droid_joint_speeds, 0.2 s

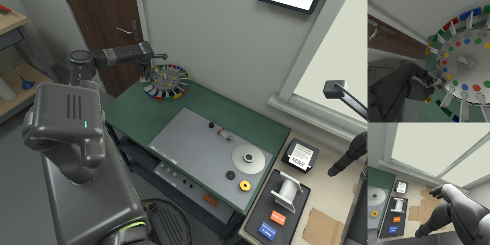R joints 120 45 -71 79 -98 102 -148, 501 -286 541, 0 0 -100, 100 0 0, 96, tips 15 -12 123, 21 106 124, 4 106 125, -13 107 122, -28 104 102. L joints 74 81 -86 76 65 -78 64, 372 647 105, -29 -15 -94, -35 -90 25, 1, tips 16 -38 124, 25 -53 126, 7 -55 125, -10 -42 56, -22 -42 51. Torso joints 342. Base. Camera 101 -289 943, 29 52 -80, 87 -50 -1

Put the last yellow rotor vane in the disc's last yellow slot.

[0.00, 0.00, 0.00, 0.00, 0.00, 0.00, 0.00, 0.00, 0.000, 0.000, 0.000, 0.000, 0.000, 0.000, 0.000, 0.000, 0.000, 0.000, 0.000, 0.000, 0.000, 0.000, 0.000, -0.03, -0.01, -0.01, 0.01, -0.03, 0.03, 0.09, 1.00, 0.000, 0.000, 0.000, 0.000, 0.000, 0.000, 0.000, 0.000, 0.000, 0.000, 0.000, 0.000, 0.000, 0.000, 0.000, 0.000, 0.000, 0.000, 0.00]
